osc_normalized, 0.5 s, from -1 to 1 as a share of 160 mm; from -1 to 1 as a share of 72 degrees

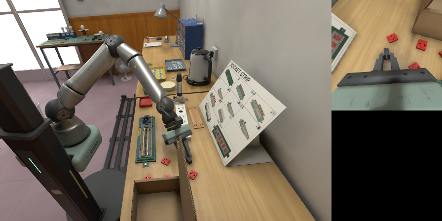R -58 -572 19, -56 -42 -71, -61 79 0, 18. Base. Camera -508 -584 575, 80 15 -58, 14 -99 -6

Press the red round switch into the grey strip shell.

[0.292, 0.373, 0.268, 0.190, -0.290, -0.100, 0.84, 0.000, 0.000, 0.000]
